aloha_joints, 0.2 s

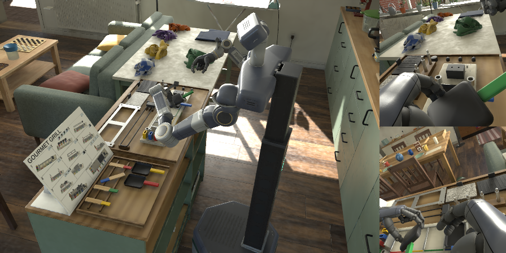R joints 85 56 -53 87 105 -89 18, 439 -340 255, -7 85 -52, 99 1 -10, 44, tips 15 17 124, 24 76 125, 6 77 125, -9 41 66, -21 39 60. L joints 10 59 -65 70 80 -53 0, 513 -143 132, -28 -42 -86, -65 75 -16, 67, tips 15 -5 125, 24 -88 125, 6 -87 125, -10 -43 56, -22 -42 51. Torso joints 608. Base. Camera -255 1375 1154, 32 -75 -58, -91 -41 3
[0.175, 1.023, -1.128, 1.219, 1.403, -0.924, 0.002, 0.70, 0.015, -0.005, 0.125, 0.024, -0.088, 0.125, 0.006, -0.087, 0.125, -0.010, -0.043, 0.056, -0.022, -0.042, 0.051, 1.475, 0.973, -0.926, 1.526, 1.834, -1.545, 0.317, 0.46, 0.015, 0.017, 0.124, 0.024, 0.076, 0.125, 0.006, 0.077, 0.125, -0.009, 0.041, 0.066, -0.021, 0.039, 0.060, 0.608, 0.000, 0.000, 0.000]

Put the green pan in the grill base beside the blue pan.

[0.212, 0.993, -1.142, 1.272, 1.373, -0.875, 0.168, 0.54, 0.017, -0.036, 0.120, 0.023, -0.071, 0.124, 0.006, -0.072, 0.123, -0.010, -0.043, 0.056, -0.021, -0.042, 0.051, 1.457, 0.910, -0.943, 1.477, 1.879, -1.506, 0.342, 0.46, 0.015, 0.017, 0.124, 0.024, 0.076, 0.126, 0.007, 0.077, 0.125, -0.009, 0.041, 0.067, -0.020, 0.038, 0.060, 0.609, 0.000, 0.000, 0.000]
